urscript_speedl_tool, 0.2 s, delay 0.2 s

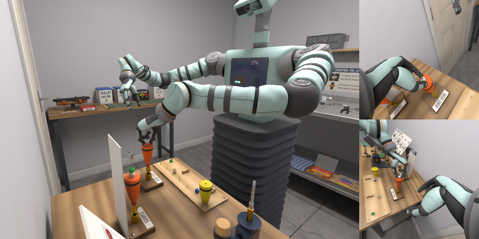R -179 159 738, 40 91 -15, -35 0 -94, 32, tips 13 9 105, 13 70 106, 5 36 62. L -105 244 576, -9 94 34, 97 0 26, 4, tips 13 -27 104, 13 -52 105, 5 -36 58. Base. Camera 407, 0 28 96, 100 -1 0

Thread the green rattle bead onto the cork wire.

speedl(in_tool([0.000, 0.000, 0.000, 0.00, 0.00, 0.00]), a=5) # right
rq_move(154) # right
set_thumb([0.000, 0.000, 0.000]) # right
set_index([0.000, 0.000, 0.000]) # right
set_middle([0.000, 0.000, 0.000]) # right
speedl(in_tool([-0.025, 0.023, -0.050, 0.00, 0.00, 0.00]), a=5) # left
rq_move(223) # left
set_thumb([0.000, 0.006, 0.000]) # left
set_index([0.000, -0.007, 0.000]) # left
set_middle([0.000, 0.000, 0.011]) # left
set_base([0.000, 0.000, 0.00])
